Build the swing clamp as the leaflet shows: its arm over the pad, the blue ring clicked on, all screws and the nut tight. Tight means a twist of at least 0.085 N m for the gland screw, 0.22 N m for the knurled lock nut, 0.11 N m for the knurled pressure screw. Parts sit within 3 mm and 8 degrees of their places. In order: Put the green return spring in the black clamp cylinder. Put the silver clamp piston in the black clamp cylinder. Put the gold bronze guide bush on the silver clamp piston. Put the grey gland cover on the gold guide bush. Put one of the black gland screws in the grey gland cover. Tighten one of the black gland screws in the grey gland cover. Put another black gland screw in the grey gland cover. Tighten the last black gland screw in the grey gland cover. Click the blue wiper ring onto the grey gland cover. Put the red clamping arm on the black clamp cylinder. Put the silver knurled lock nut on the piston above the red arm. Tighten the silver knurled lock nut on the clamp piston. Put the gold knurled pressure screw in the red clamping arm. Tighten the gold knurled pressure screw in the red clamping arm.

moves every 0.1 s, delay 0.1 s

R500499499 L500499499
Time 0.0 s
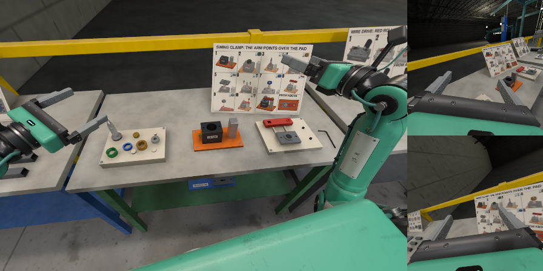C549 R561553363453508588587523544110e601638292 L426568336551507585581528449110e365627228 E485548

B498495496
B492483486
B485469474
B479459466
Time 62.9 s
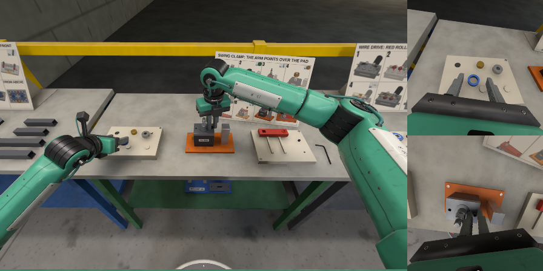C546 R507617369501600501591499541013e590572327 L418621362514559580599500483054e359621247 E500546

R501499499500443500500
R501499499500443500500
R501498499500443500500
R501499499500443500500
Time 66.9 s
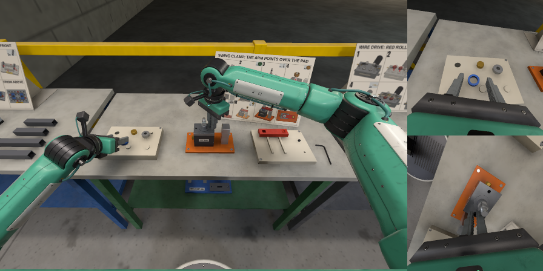C546 R507617370501600500444500583008e590568327 L418621362514559579599500483054e359621247 E500546

R501499498500556501500
R501500498500557501500
R501500499500557501500
R501500499499557500500
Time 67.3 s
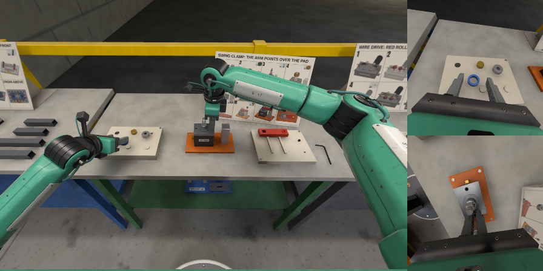C546 R507617370501600501523499597008e590569327 L418621362514559579599500483054e359621247 E500546

R501500499499557500500
R501500499500557500500
R501500499500556500500e498510499
R501500499500557500500
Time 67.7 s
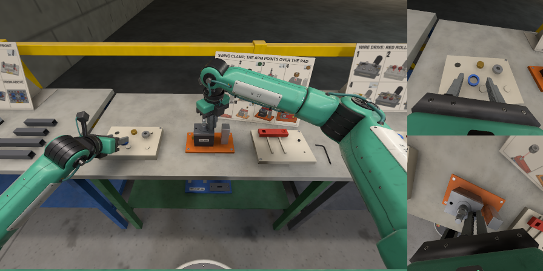C546 R507617370501600500591499541008e590572327 L418621362514559580599500483054e359621247 E500546

R501500499500557500500
R501500499500556500500
R501500499500557501500
R501500499500557501500
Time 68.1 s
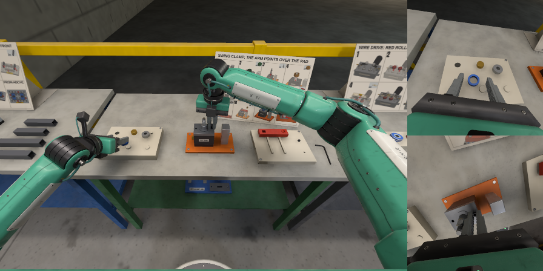C546 R507617370501600500592499461008e589575327 L418622362514559580599500483054e359621247 E500546

R501500499500557500500
R501500499500556500500
R501500499500557500500
R501500499500557500500
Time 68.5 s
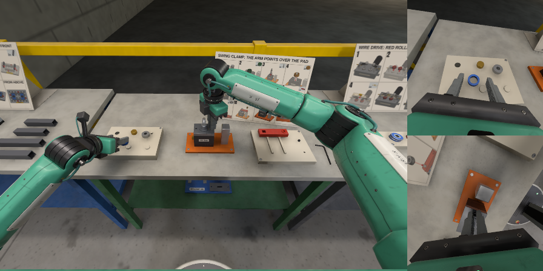C546 R507617370501600501542500409008e589577327 L418622362514559580599500483054e359621247 E500546

R501500499500544501500
R501500499500522501500
hold
hold
